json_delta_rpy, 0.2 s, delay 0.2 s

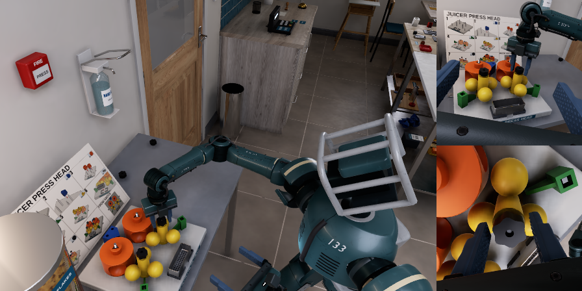R 513 -335 135, -2 -2 -100, -99 -10 2, 46. L 400 -3 301, 48 -87 -7, -87 -48 -7, 110. Base. Camera 630 425 1078, -30 -72 -62, -93 36 4

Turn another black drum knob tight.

{"right": {"position": {"x": 0.1, "y": 0.0, "z": 0.0}, "rotation": {"roll": 0.4, "pitch": 0.7, "yaw": 22.5}}}
